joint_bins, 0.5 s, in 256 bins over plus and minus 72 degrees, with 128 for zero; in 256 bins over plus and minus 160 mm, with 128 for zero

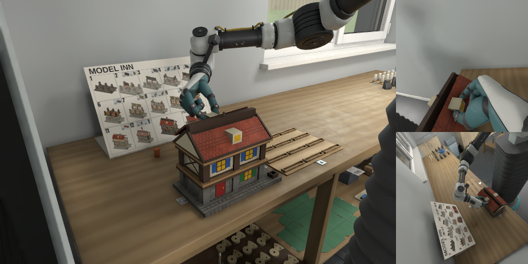R joints 6 57 73 117 -82 -23, 365 -403 172, -31 73 -61, 93 37 -3, 13, tips 15 26 125, 15 65 126, 6 43 67, -10 41 60, -22 40 54. Torso joints 463. Base. Camera 538 207 400, -21 -89 -40, -97 24 -2

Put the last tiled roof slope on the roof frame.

128 126 127 128 127 128 0 128 128 128 128 128 128 128 128 128 128 128 128 128 128 128 128 128 128 128
